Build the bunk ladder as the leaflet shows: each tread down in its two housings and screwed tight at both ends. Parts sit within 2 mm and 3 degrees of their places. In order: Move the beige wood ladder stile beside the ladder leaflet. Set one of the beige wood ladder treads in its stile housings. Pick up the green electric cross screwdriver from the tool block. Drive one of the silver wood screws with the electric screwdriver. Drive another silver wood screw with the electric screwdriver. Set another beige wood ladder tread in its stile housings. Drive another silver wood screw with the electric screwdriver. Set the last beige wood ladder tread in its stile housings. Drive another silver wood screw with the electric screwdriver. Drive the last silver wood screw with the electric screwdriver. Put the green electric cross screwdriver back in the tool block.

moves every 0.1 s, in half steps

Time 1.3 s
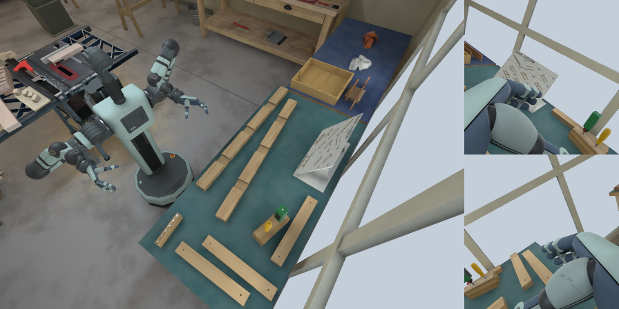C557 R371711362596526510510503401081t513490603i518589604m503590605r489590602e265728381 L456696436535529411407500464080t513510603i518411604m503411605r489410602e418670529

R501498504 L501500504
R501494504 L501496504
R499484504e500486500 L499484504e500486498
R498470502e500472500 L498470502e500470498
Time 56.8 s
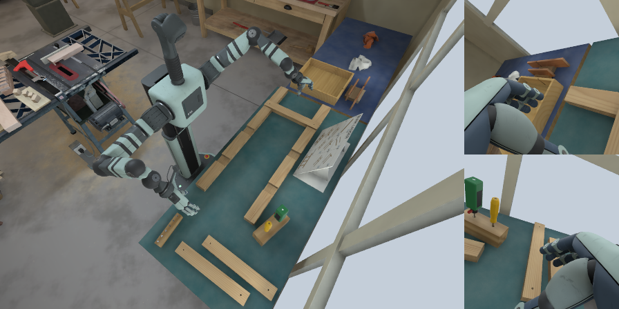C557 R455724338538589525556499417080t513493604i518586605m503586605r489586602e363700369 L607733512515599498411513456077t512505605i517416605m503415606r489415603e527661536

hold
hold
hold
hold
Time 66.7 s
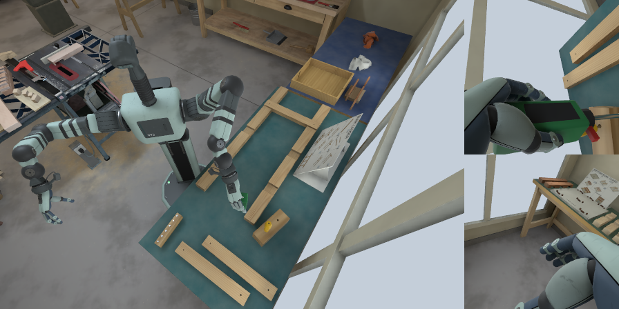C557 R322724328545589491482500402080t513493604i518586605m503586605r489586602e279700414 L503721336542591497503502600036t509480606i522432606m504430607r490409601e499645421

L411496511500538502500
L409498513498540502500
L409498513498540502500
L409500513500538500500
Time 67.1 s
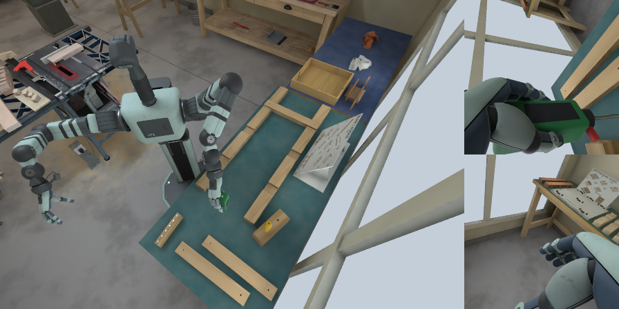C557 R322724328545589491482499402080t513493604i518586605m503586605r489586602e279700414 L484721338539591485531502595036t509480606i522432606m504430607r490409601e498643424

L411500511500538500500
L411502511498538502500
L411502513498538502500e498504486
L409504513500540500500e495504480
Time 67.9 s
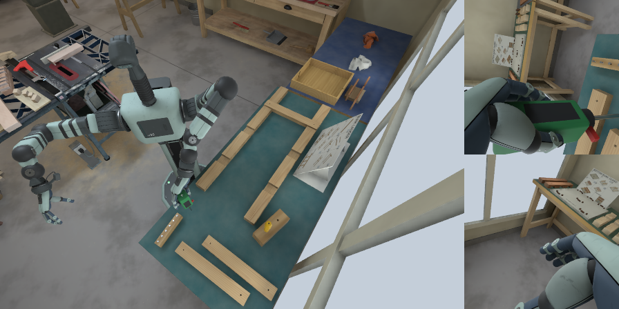C557 R322724328545589491482500402080t513493604i518586605m503586605r489586602e279700414 L445723341524591466577503563036t509480606i522432606m504430607r490409601e494643417

L413504513500538502500
L419508512498536502500
L427520511498532500500
L449550509500522500500
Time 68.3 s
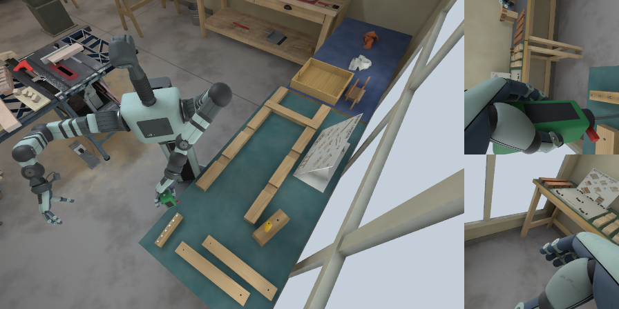C557 R322724328545589491482500402080t513493604i518586605m503586605r489586602e279700414 L429725342516591461590503544036t509480606i522432606m504430607r490409601e488644410

L473576506500512502500
L493584505
L501572504
L503542506e504530471
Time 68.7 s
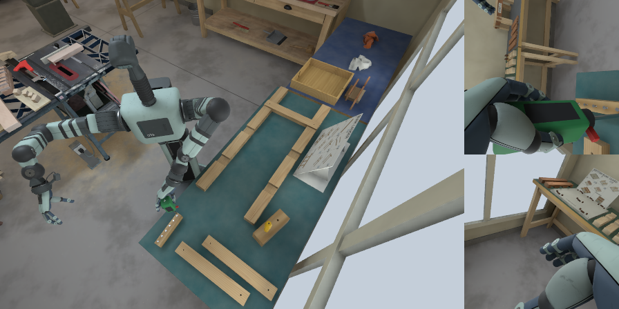C557 R322724328545589491482500402080t513493604i518586605m503586605r489586602e279700414 L425743342513591460592504539036t509480606i522432606m504430607r490409601e486651399

hold
hold
hold
hold
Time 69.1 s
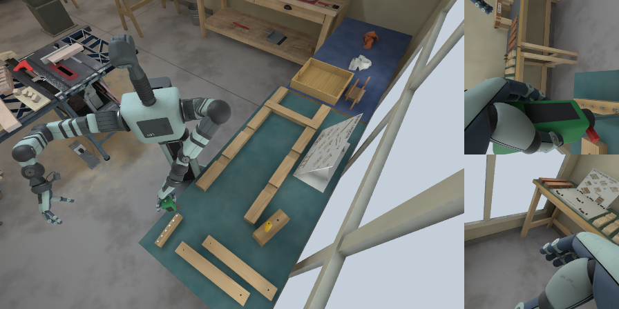C557 R322724328545589491482499402080t513493604i518586605m503586605r489586602e279700414 L425744343513591460592504540036t509480606i522432606m504430607r490409601e487653398

hold
L502496500
L502496500
hold
hold
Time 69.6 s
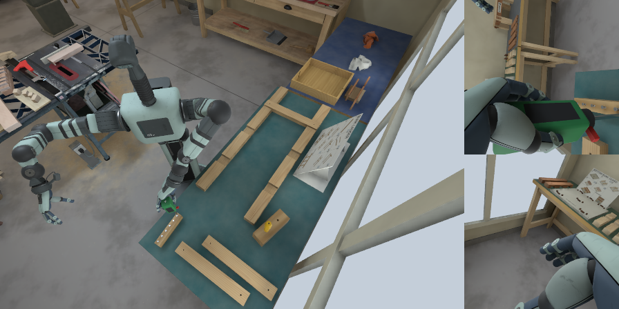C557 R322724328545589491482500402080t513493604i518586605m503586605r489586602e279700414 L425744342513591460592504540036t509480606i522432606m504430607r490409601e487653398

L499500508496502501500
L497502510494502501500
L497504510492500501500
L497506510492498501500
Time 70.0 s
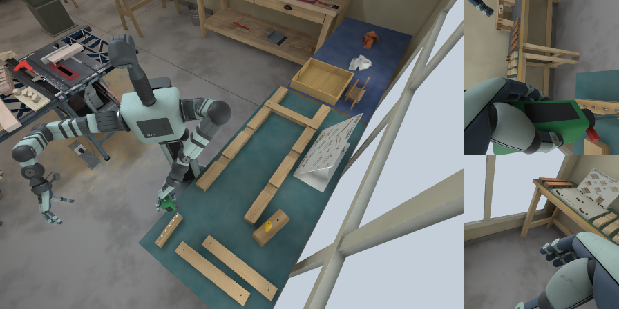C557 R322724328545589491482500402080t513493604i518586605m503586605r489586602e279700414 L425744343513589457592506539036t509480606i522432606m504430607r490409601e487654397

L499508508
L501508506
L503506504
hold
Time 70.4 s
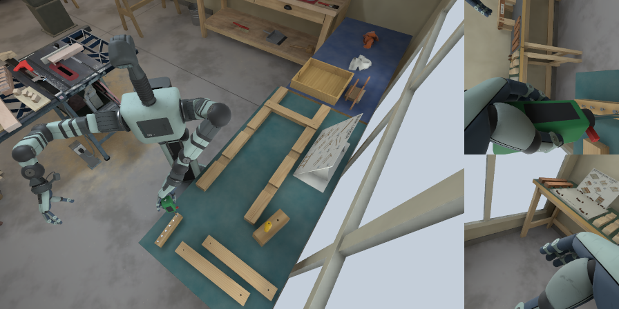C557 R322724328545589491482500402080t513493604i518586605m503586605r489586602e279700414 L424747344513589456592506539036t509480606i522432606m504430607r490409601e487655396

hold
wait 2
L500496502
hold
L500498502
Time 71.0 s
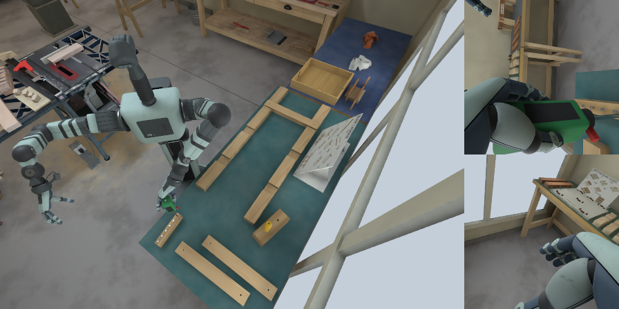C557 R322724328545589491482499402080t513493604i518586605m503586605r489586602e279700414 L424747344513589456592506539036t509480606i522432606m504430607r490409601e487655396

L500504502
L500510502
L502510502
L503510504t508465487r499502502
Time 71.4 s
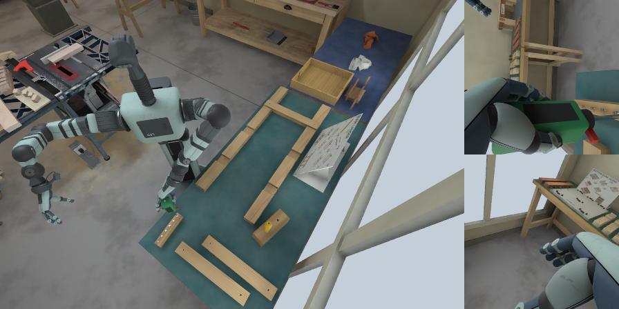C557 R322724328545589491482499402080t513493604i518586605m503586605r489586602e279700414 L424747343513588455592507539035t508480606i522433606m504430607r490408601e487656395

L505510503t510465487r498504503
Lt511465487r498505503
L502506502r499506502
L502502502t507464487r501505501
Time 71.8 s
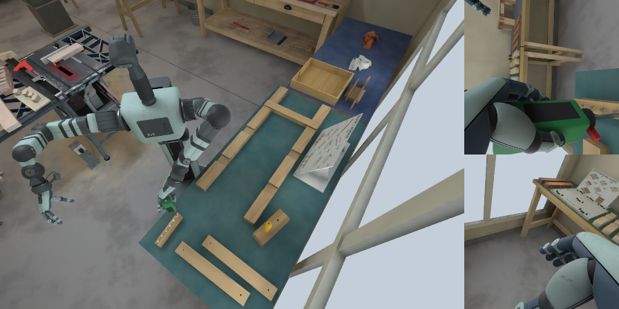C557 R322724328545589491482499402080t513493604i518586605m503586605r489586602e279700414 L424748343513588455592506539036t511481606i522433606m504431607r488412604e486656395

L502500502r503502499
hold
L503500506r501495498
Lt505464487r500491497
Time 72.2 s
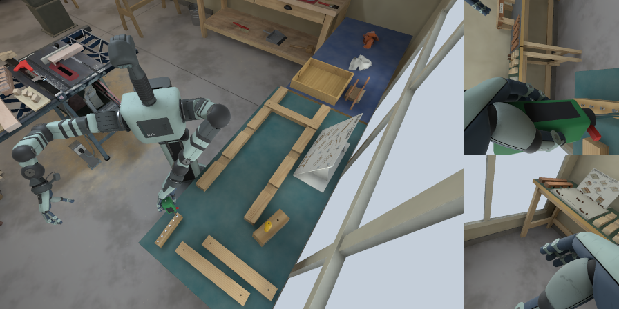C557 R322724328545589491482500402080t513493604i518586605m503586605r489586602e279700414 L424747343513589456592506539036t512480606i522433606m504431607r490412602e487656395

L501500506t504464487r499490497
L499498504r498492498
Lt503464487r499500501
L500496502r500506502
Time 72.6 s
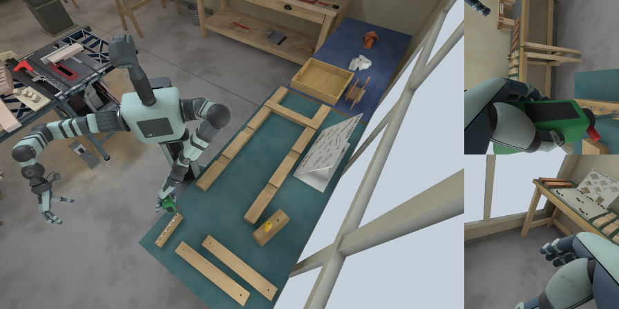C557 R322724328545589491482500402080t513493604i518586605m503586605r489586602e279700414 L424747343513589456592506539036t511480606i522432606m504431607r489402600e486656395

L500488502
L502476502
L502464502
L503456504
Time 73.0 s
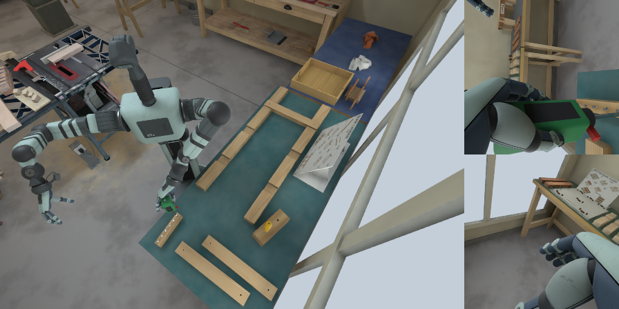C557 R322724328545589491482500402080t513493604i518586605m503586605r489586602e279700414 L424745343513589456592506539036t510480606i522432606m504430607r489408602e487653398

L505444503
L508430503
L533438501500492500500
L573464500500480500500
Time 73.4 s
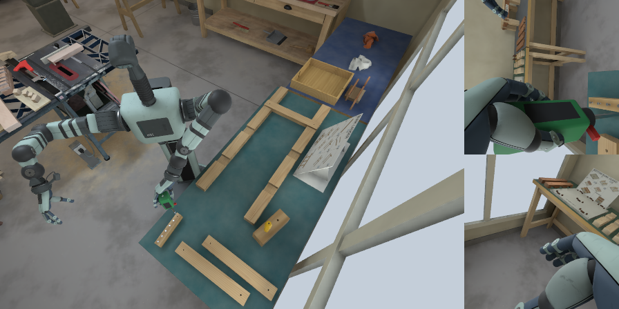C557 R322724328545589491482500402080t513493604i518586605m503586605r489586602e279700414 L425733343513589455592507539036t510480606i522432606m504430607r489408602e489646406

L603488499500474500500
L615496500498472500500e559516546
L615498500498470500500e555520545
L611498500500470498500e549518545
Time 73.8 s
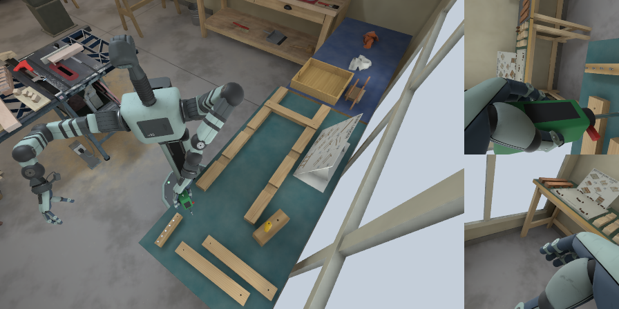C557 R322724328545589491482500402080t513493604i518586605m503586605r489586602e279700414 L450731343522589459581507558036t510480606i522432606m504430607r489409602e501649417

L609496498500470498500e543516544
L611496498500470500500
L611496498500472500500
L611496498500472498500
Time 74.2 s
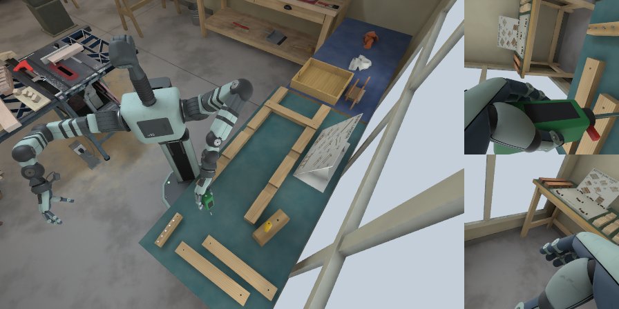C557 R322724328545589491482499402080t513493604i518586605m503586605r489586602e279700414 L473731342530589465567506574036t510480606i522432606m504430607r489409602e510653427

L611494498498470498500
L611496500498470500500
L585496500500478500500
L541496502
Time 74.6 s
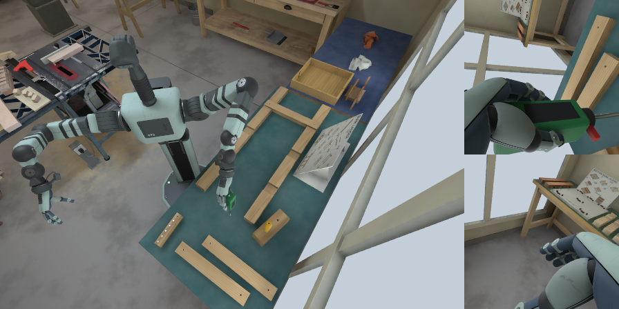C557 R322724328545589491482499402080t513493604i518586605m503586605r489586602e279700414 L495731342536589472551507586036t510480606i522432606m504430607r489409602e515656434

hold
L496496503
hold
L498498502498498500500
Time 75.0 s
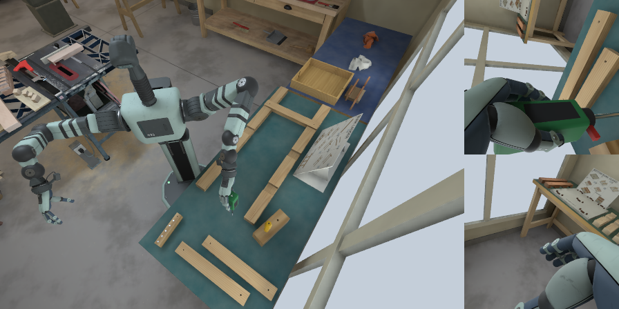C557 R322724328545589491482500402080t513493604i518586605m503586605r489586602e279700414 L496730342537589472550506586036t510480606i522432606m504430607r489409602e515656434

hold
B496503505
L501496504 B489508514
B481514525
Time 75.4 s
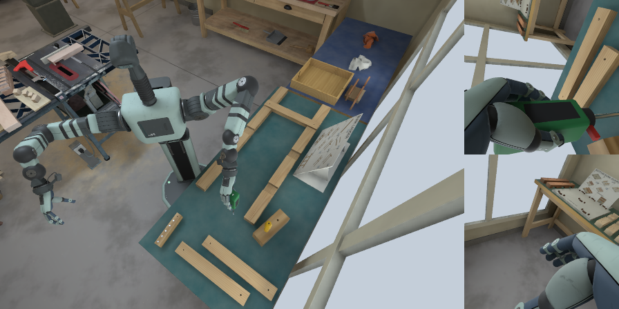C557 R324725328545589492484500401080t513493604i518586605m503586605r489586602e280700414 L498731344538589473548507587036t510480606i522432606m504430607r489409602e517656438

B473519535
B466524543
B459529551
B453533559
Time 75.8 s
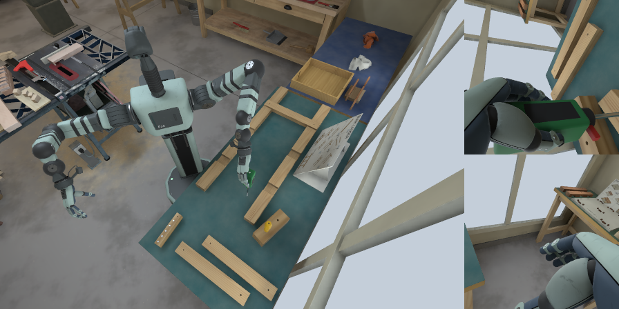C557 R348724336546589498496499400080t513493604i518586605m503586605r489586602e293700415 L519730373540589477537507593036t510480606i522432606m504430607r489409602e525657468

B449534565
B444537570
B442539573
B441539574
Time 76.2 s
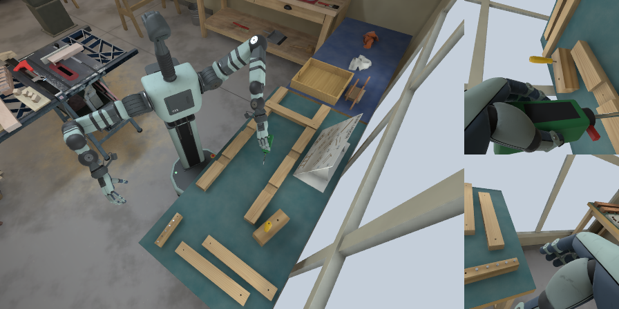C557 R383725353545589507516500401080t513493604i518586605m503586605r489586602e314700420 L543730424544589486518507598036t510480606i522432606m504430607r489409602e531656518

B441538574
B441539574
B444538571
B449534565
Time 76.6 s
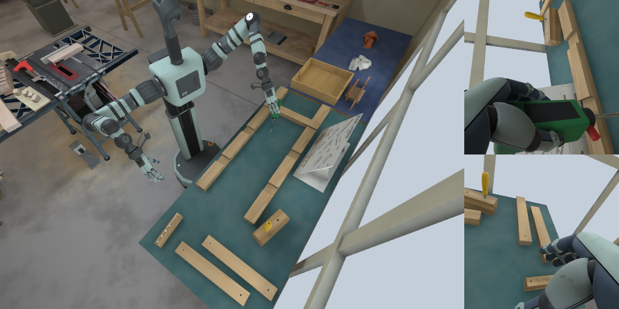C557 R417724379543589516536499407080t513493604i518586605m503586605r489586602e334700430 L558730482546589495497507600036t510480606i522432606m504430607r489409602e525657571

B452532561
B458528552
B464525545
B472520536
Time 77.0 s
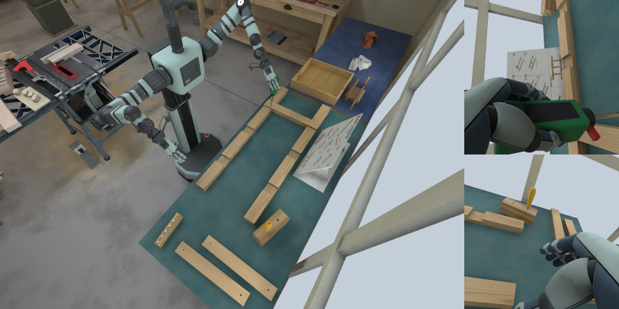C557 R437724403540589522551499414080t513493604i518586605m503586605r489586602e348700439 L560730527546589502481507598036t510480606i522432606m504430607r489409602e514657609

B480515527
B487510517
hold
hold
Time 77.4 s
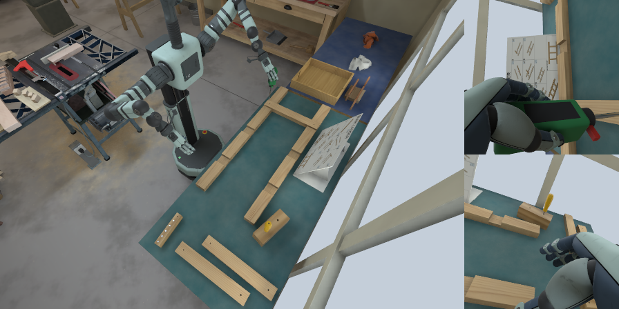C557 R444724412538589525555499417080t513493604i518586605m503586605r489586602e353700443 L559730543546589505475507597036t510480606i522432606m504430607r489409602e509657622

hold
hold
hold
hold
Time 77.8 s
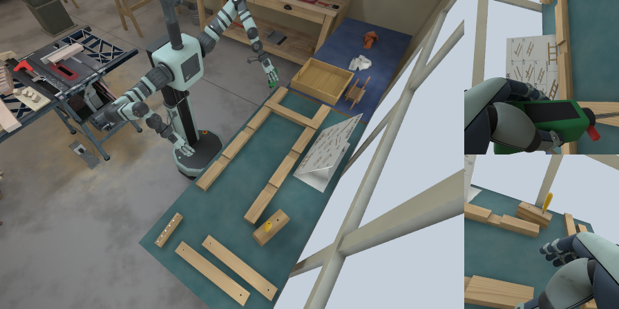C557 R443725411538589525555500417080t513493604i518586605m503586605r489586602e352700443 L559730541546589505475507597036t510480606i522432606m504430607r489409602e509656622

hold
hold
hold
hold
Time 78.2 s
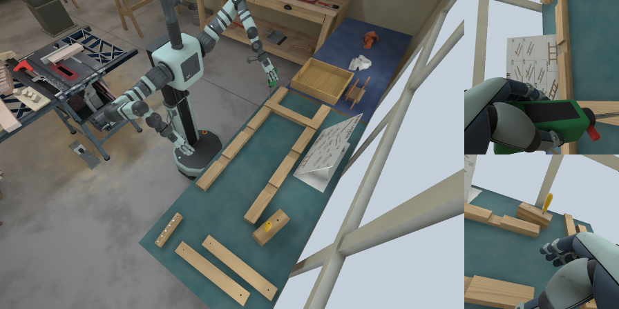C557 R443724411538589525555499417080t513493604i518586605m503586605r489586602e352700443 L559730542546589505475507597036t510480606i522432606m504430607r489409602e509657622

L498500502
L507510507502498500500
L516522512502496500500
L516518510
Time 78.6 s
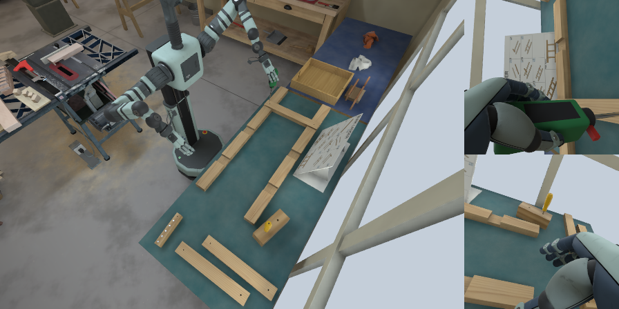C557 R443724411538589525555499417080t513493604i518586605m503586605r489586602e352700443 L561733543546589507474506596036t510480606i522432606m504430607r489409602e510657621

hold
hold
hold
hold
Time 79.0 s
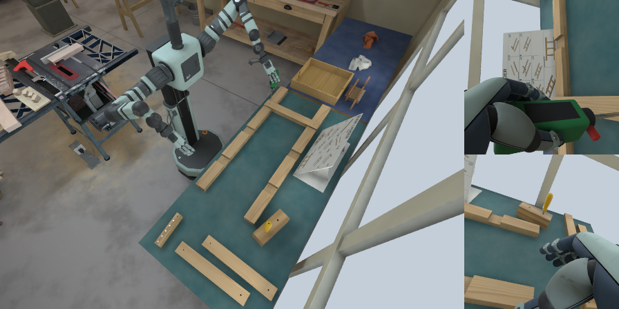C557 R443724411538589525555500417080t513493604i518586605m503586605r489586602e352700443 L562734543546589507474506596036t510480606i522432606m504430607r489409602e511658621

hold
L496496501
hold
hold
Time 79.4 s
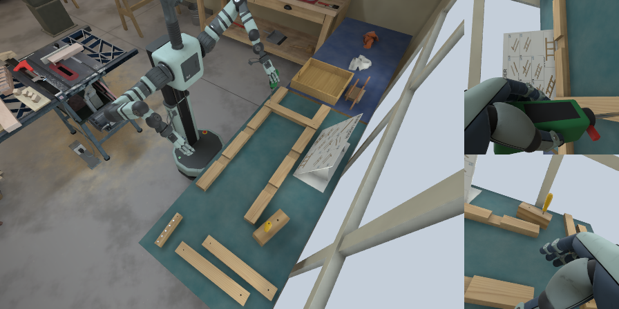C557 R443724411538589525555499417080t513493604i518586605m503586605r489586602e352700443 L562734543546589507474506596036t510480606i522432606m504430607r489409602e510658621

L496498503
hold
hold
L500500502502500500500
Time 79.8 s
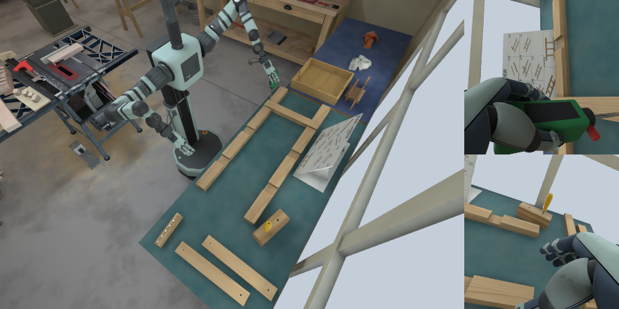C557 R443724411538589525555499417080t513493604i518586605m503586605r489586602e352700443 L561734543546589507474506596036t510480606i522432606m504430607r489409602e510658621

L500504502
L500506502
L499506504
L499502504
